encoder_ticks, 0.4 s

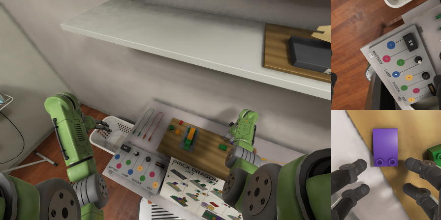R joints 35 15 23 42 150 97 -12, 465 -471 44, 0 0 -100, -60 80 0, 45, tips 18 -30 147, 18 31 147, -18 30 146, -18 -30 146. L joints 23 -33 86 61 116 153 -145, 410 337 283, 0 0 -100, 54 -84 0, 126, tips 18 74 147, 18 -74 147, -18 -74 147, -18 74 147. Torso joints 826. Base. Camera 106 -5 903, 58 -3 -81, -5 -100 0
2451,2219,2315,2527,3760,3151,1914,45,18,-30,147,18,31,147,-18,30,146,-18,-30,146,2312,1671,3031,2747,3367,3787,399,126,18,74,147,18,-74,147,-18,-74,147,-18,74,147,826,0,0,2048

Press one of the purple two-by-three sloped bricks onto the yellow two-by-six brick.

2451,2236,2289,2511,3774,3117,1927,45,18,-30,147,18,31,147,-18,30,146,-18,-31,146,2312,1671,3031,2747,3367,3787,399,126,18,74,147,18,-74,147,-18,-74,147,-18,74,147,826,0,0,2048
